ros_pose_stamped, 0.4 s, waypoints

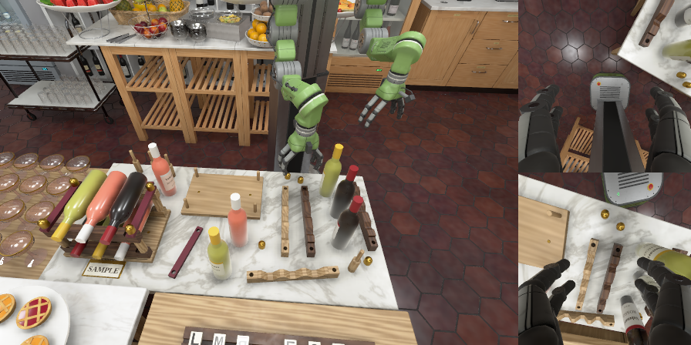R 440 -295 173, -1 0 -100, 16 99 0, 97, tips 18 -58 147, 18 55 147, -18 55 147, -18 -55 147. L 383 70 238, 0 0 -100, 0 -100 0, 126, tips 18 74 147, 18 -74 147, -18 -74 147, -18 74 147. Base. Camera 976 -662 809, -64 26 -73, 37 93 0
right_pose: {position: {x: 0.4399, y: -0.2946, z: 0.1727}, orientation: {x: -0.080, y: -0.997, z: 0.000, w: 0.006}}
right_gripper: {position: 0.0975}
right_thumb: {thumb_x: 0.0184, thumb_y: -0.0581, thumb_z: 0.1467}
right_index: {index_x: 0.0184, index_y: 0.0554, index_z: 0.1467}
right_middle: {middle_x: -0.0184, middle_y: 0.0554, middle_z: 0.1467}
right_ring: {ring_x: -0.0184, ring_y: -0.0554, ring_z: 0.1467}
left_pose: {position: {x: 0.3826, y: 0.0698, z: 0.2381}, orientation: {x: 1.000, y: 0.000, z: 0.000, w: 0.000}}
left_gripper: {position: 0.1261}
left_thumb: {thumb_x: 0.0184, thumb_y: 0.0740, thumb_z: 0.1466}
left_index: {index_x: 0.0184, index_y: -0.0741, index_z: 0.1465}
left_middle: {middle_x: -0.0184, middle_y: -0.0741, middle_z: 0.1465}
left_ring: {ring_x: -0.0184, ring_y: 0.0741, ring_z: 0.1465}
base: {forward: 0.0000, left: 0.0000, turn_left: 0.000}

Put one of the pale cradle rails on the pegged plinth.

right_pose: {position: {x: 0.4956, y: -0.3483, z: 0.1029}, orientation: {x: -0.181, y: -0.983, z: -0.001, w: 0.002}}
right_gripper: {position: 0.0702}
right_thumb: {thumb_x: 0.0184, thumb_y: -0.0462, thumb_z: 0.1467}
right_index: {index_x: 0.0184, index_y: 0.0370, index_z: 0.1468}
right_middle: {middle_x: -0.0184, middle_y: 0.0370, middle_z: 0.1468}
right_ring: {ring_x: -0.0184, ring_y: -0.0370, ring_z: 0.1468}
left_pose: {position: {x: 0.3827, y: 0.0698, z: 0.2377}, orientation: {x: 1.000, y: 0.000, z: 0.000, w: 0.000}}
base: {forward: 0.0001, left: 0.0000, turn_left: 0.000}
